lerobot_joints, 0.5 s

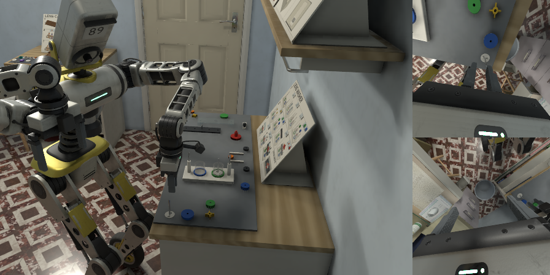R joints -3 115 36 124 -50 100 -133, 278 -293 1080, 0 0 -100, 0 100 0, 110. L joints 102 3 -106 83 -76 77 100, 429 -47 877, 0 1 -100, 41 -91 -1, 22. Torso joints 336. Base. Camera 922 -746 1539, -41 76 -50, 87 49 2
{"right_j1.pos": -2.7, "right_j2.pos": 115.4, "right_j3.pos": 36.0, "right_j4.pos": 124.1, "right_j5.pos": -50.3, "right_j6.pos": 99.7, "right_j7.pos": -133.4, "right_grip.pos": 100, "left_j1.pos": 101.7, "left_j2.pos": 3.4, "left_j3.pos": -105.5, "left_j4.pos": 82.7, "left_j5.pos": -76.1, "left_j6.pos": 77.4, "left_j7.pos": 100.1, "left_grip.pos": 20, "t1.pos": 336.5, "forward.pos": 0.0, "left.pos": 0.0, "turn_left.pos": 0.0}

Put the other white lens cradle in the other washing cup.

{"right_j1.pos": -2.7, "right_j2.pos": 115.4, "right_j3.pos": 36.0, "right_j4.pos": 124.1, "right_j5.pos": -50.2, "right_j6.pos": 99.6, "right_j7.pos": -133.4, "right_grip.pos": 100, "left_j1.pos": 100.2, "left_j2.pos": 0.1, "left_j3.pos": -105.9, "left_j4.pos": 80.1, "left_j5.pos": -77.0, "left_j6.pos": 76.4, "left_j7.pos": 100.9, "left_grip.pos": 20, "t1.pos": 336.5, "forward.pos": 0.0, "left.pos": 0.0, "turn_left.pos": 0.0}
